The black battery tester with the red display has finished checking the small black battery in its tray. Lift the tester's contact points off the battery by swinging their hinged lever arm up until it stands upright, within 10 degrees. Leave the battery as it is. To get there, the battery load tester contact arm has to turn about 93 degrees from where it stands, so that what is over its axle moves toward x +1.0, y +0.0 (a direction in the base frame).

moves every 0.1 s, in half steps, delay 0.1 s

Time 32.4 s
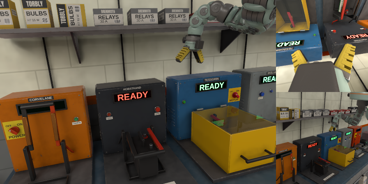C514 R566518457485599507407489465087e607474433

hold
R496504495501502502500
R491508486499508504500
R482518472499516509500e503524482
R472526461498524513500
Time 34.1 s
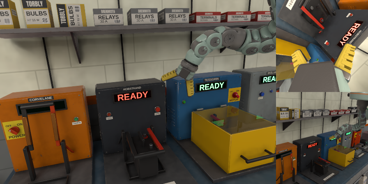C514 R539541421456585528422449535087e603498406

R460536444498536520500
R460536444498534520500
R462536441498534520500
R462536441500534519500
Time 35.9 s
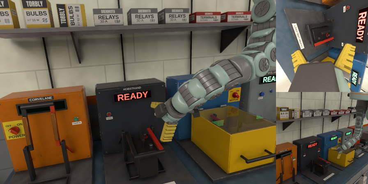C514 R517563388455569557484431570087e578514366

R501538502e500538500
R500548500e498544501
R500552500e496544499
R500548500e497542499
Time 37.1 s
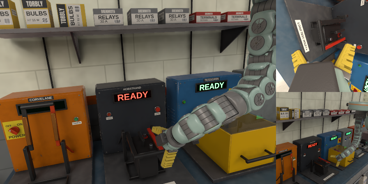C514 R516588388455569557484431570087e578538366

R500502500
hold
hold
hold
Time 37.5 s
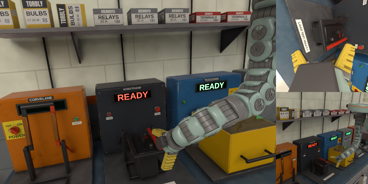C514 R517590388455569557484431570087e578541366

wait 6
R494510508500500500460
R489520518500500500460
R482526529502500499460
R479530532
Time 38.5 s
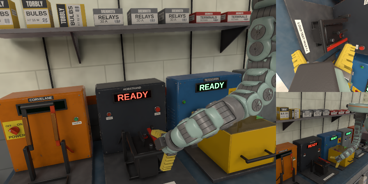C514 R515592390455568557484431570087e577541367

R475532531
R478534530498500501460
R480530530498498501460
R483524525500498500460
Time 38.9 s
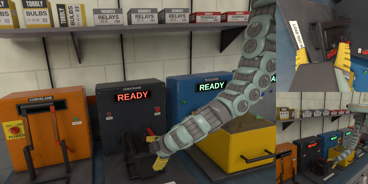C514 R511599397455568558484430570069e569541370

R490520516499500498460
R492512509500500500460
R497506503498500501460
R500504500497500499464
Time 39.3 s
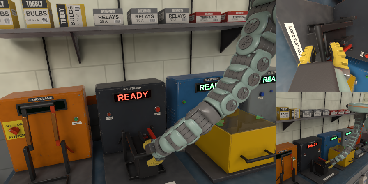C514 R508603401455568558484430570036e563540372

hold
R500500500500500500500
hold
hold
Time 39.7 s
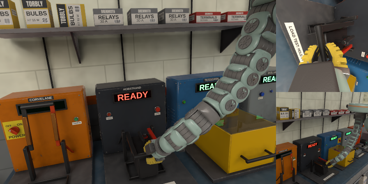C514 R508603401455569557484431570017e563540372

hold
hold
hold
R498494501
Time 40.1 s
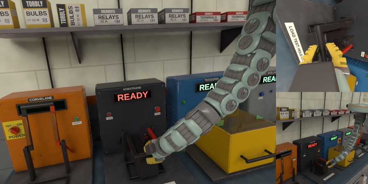C514 R508603401455568557484430570015e563540372

R498484501497500499500
R497466503496500499500
R496450508496498499500
R494436515493498498500
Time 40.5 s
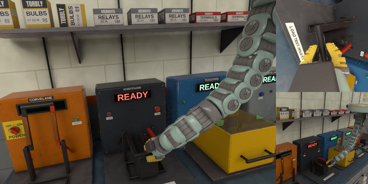C514 R508600400456570556483432572015e566541373

R494428521493500498500
R491422530493500498500
R489422537493500498500
R488424548493500498500
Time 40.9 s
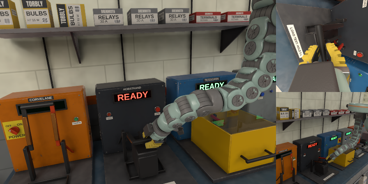C514 R508585402457575550482438576015e571538375

R486426555494500500500
R485432564496500499500
R483438571495500497500
R481444578495502497500
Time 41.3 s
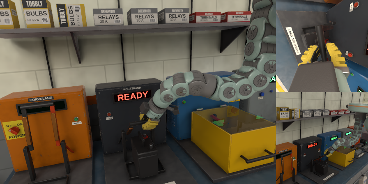C514 R506569411457579544481445581016e568533382

R481452582493502498500
R482462580492500496500
R481466582492500496500
R479474585491500497500
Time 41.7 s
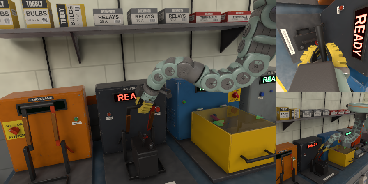C514 R502558426458582539480450584017e561527394

R481482582491500497500
R483488571491500497500
R485492557493500498500
R490494541496500499500
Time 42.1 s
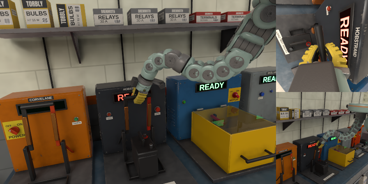C514 R498555442461586533479457588012e554520407

R494494527498500501500
R496494514
R498494507
hold
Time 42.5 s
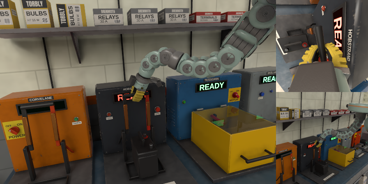C514 R497555449461587530479460589009e551517412

R499494503500500500500
R501494502500500500540
R500494500500500500540
R500492500501500502540
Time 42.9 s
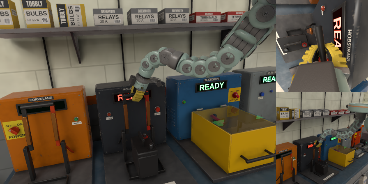C514 R497555449461587531479460589009e551517413

R500492500501500502540
R502494499500500500540
R503500497499500498540
R501498497500500500540
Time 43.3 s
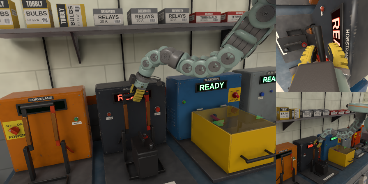C514 R497553449461587531479459589036e551516412

R503494497500500500540
R506490494500500500538
R513478487
R520468477500500500500
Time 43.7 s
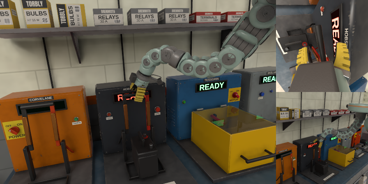C514 R498551448461587531479459589070e552516412

R524460463504500501500
R527464449506500500500
R524472439509500501500
R523482436509500501500
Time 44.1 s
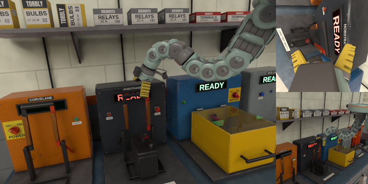C514 R503543439460585534480455587087e555517407

R517492444509500501500
R513498462506500500500
R506502479
hold
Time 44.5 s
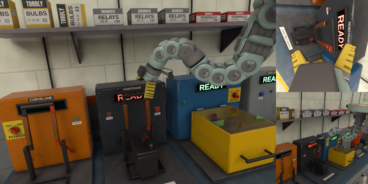C514 R506541429459582539480450584087e560519399

hold
hold
hold
hold
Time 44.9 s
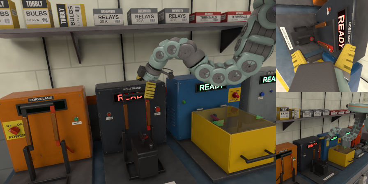C514 R506541429459583539480450584087e560520398

hold
hold
hold
hold
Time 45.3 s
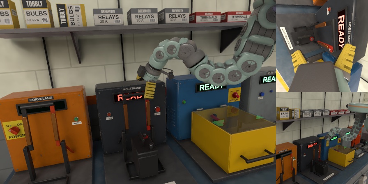C514 R506541429459583539480450584087e560520398

done
